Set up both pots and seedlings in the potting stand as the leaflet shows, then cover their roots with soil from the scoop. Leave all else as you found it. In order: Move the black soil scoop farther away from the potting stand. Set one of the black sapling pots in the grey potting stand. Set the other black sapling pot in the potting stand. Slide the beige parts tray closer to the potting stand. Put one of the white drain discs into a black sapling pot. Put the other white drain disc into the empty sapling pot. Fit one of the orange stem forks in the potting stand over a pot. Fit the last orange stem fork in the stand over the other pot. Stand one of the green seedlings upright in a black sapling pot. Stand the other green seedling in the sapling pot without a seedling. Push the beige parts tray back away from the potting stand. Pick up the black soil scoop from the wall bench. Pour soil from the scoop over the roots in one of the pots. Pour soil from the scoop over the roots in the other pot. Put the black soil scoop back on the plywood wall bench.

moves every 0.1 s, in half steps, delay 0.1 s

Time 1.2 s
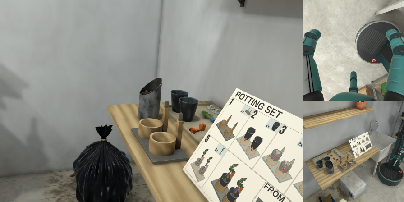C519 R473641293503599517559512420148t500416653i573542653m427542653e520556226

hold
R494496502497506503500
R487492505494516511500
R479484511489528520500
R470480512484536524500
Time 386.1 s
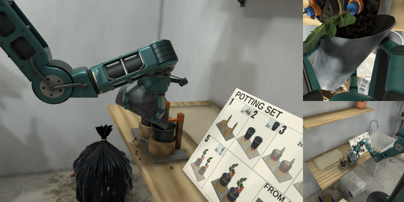C519 R500577460474590534472527408102t500426650i546527653m456525653e448546413

R524500475503456501500
R509496494503492501500
R489496515503532501500
R475498528503550501500
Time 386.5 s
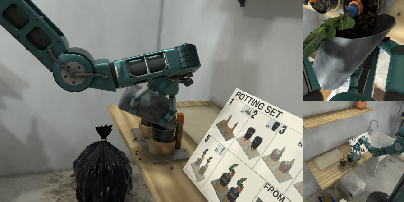C519 R504577456466590528494528404102t500426650i546527653m456525653e457539413

R475496528503546501500
R490498506503510501500
R508500482503472501500
R523500471503454501500
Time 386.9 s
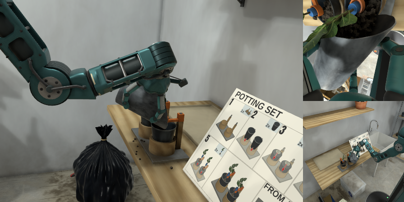C519 R500577461474589537470529409102t500426650i546527653m456525653e447547412

R524498475503456501500
R509496494503492501500
R489496515503532501500
R475498528503550501500
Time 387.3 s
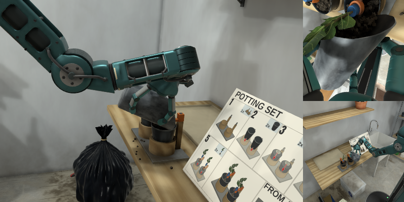C519 R504577457465588532491531405102t500426650i546527653m456525653e457540412

R475496528504546500500
R490498506503510501500
R505498485503476501500
R510498483503474501500
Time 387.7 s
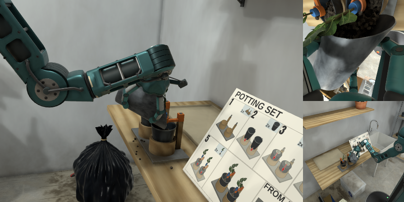C519 R499577461474588541468532411102t500426650i546527653m456525653e446548411

hold
R499498498
hold
hold
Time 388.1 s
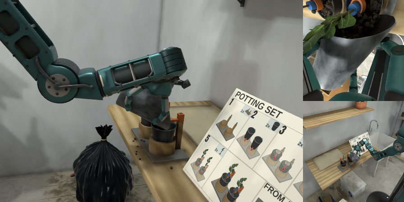C519 R501577459469587539478533408102t500426650i546527653m456525653e450545411

hold
hold
hold
hold
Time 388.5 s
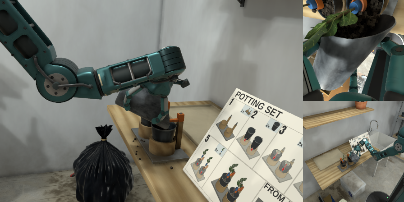C519 R501577459469587538478533408102t500426650i546527653m456525653e450545411

hold
hold
hold
hold
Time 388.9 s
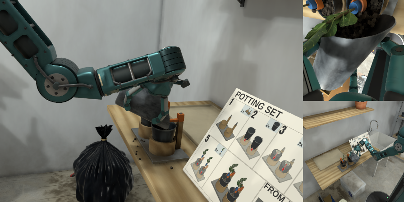C519 R500577459469587538478533408102t500426650i546527653m456525653e450545411

hold
hold
hold
hold
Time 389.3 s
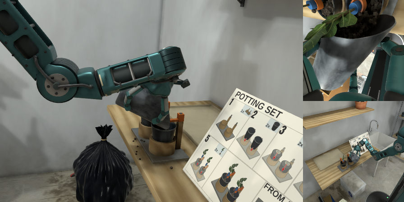C519 R501577459469587538478533408102t500426650i546527653m456525653e450545411

hold
hold
hold
hold
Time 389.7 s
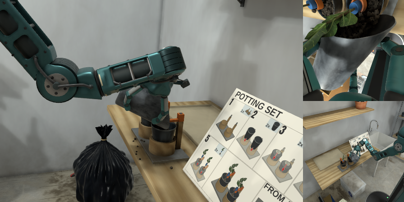C519 R501577459469587538478533408102t500426650i546527653m456525653e450545411

hold
hold
hold
hold
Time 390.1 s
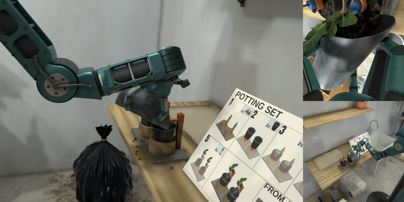C519 R501577459469587538478533408102t500426650i546527653m456525653e450545411

hold
hold
hold
hold
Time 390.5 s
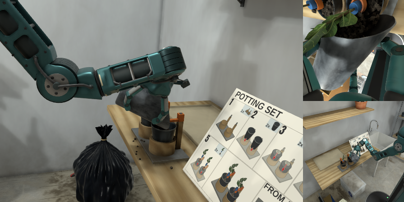C519 R501577459469587538478533408102t500426650i546527653m456525653e450545411

hold
hold
hold
hold
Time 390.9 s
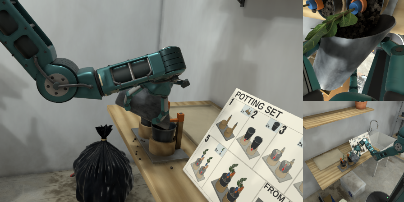C519 R501577459469587538478533408102t500426650i546527653m456525653e450545411

hold
hold
hold
hold
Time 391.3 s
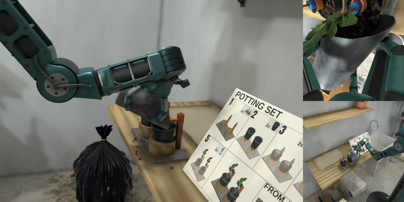C519 R501577459469587538478533408102t500426650i546527653m456525653e450545411

hold
hold
hold
hold
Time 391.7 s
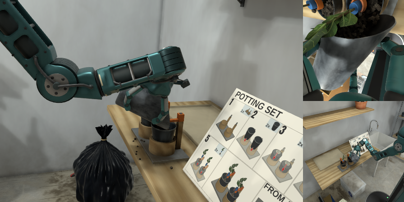C519 R501577459469587538478533408102t500426650i546527653m456525653e450545411

hold
hold
hold
hold
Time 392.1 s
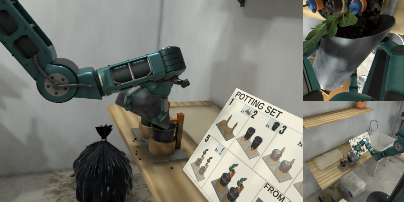C519 R501577459469587538478533408102t500426650i546527653m456525653e450545411

hold
hold
hold
hold
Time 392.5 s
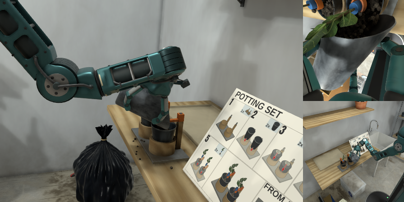C519 R501577459469587538478533408102t500426650i546527653m456525653e450545411

hold
hold
hold
hold
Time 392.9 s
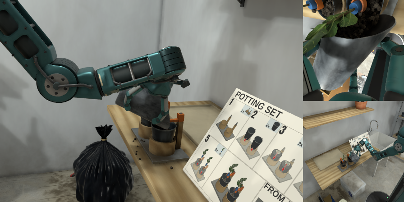C519 R501577459469587538478533408102t500426650i546527653m456525653e450545411

hold
hold
hold
hold
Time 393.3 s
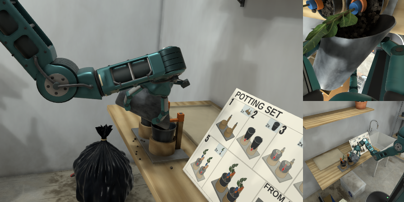C519 R501577459469587538478533408102t500426650i546527653m456525653e450545411

hold
hold
hold
hold
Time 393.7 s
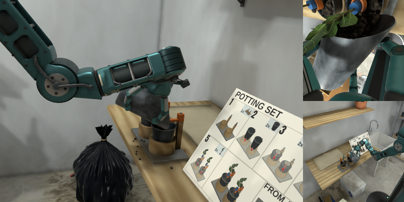C519 R501577459469587538478533408102t500426650i546527653m456525653e450545411

hold
hold
hold
hold
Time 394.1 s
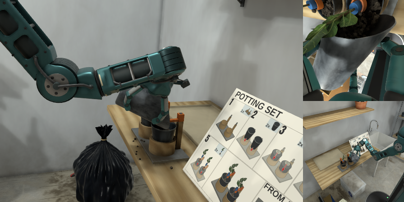C519 R501577459469587538478533408102t500426650i546527653m456525653e450545411

hold
hold
hold
hold
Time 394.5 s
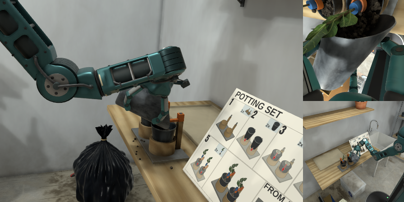C519 R501577459469587538478533408102t500426650i546527653m456525653e450545411

hold
hold
Rt500526502m510494499
hold
